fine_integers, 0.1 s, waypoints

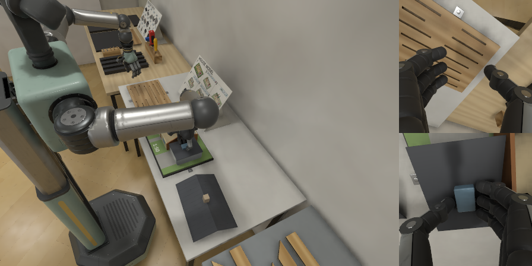R 494 -120 74, 0 2 -100, 16 99 2, 31, tips 0 -25 145, 23 23 146, 0 24 147, -23 22 146. L 464 501 163, 0 0 -100, -33 94 0, 53, tips 0 36 145, 23 -34 147, 0 -34 147, -23 -34 147. Base. Camera 81 -763 995, 41 54 -73, 83 -55 7
49443,-12004,7361,2545,31305,391,3098,0,-2481,14473,2303,2322,14645,0,2387,14675,-2303,2232,14632,46378,50080,16308,5327,-30945,-21,5289,0,3631,14523,2303,-3431,14680,0,-3428,14715,-2303,-3406,14686,0,0,0

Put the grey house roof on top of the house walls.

49315,-12343,8791,2475,31308,343,4493,0,-3223,14470,2303,2989,14643,0,3053,14673,-2303,2952,14632,46397,50109,16293,5340,-30999,-80,5356,0,3674,14528,2303,-3440,14681,0,-3429,14718,-2303,-3412,14686,0,8,5
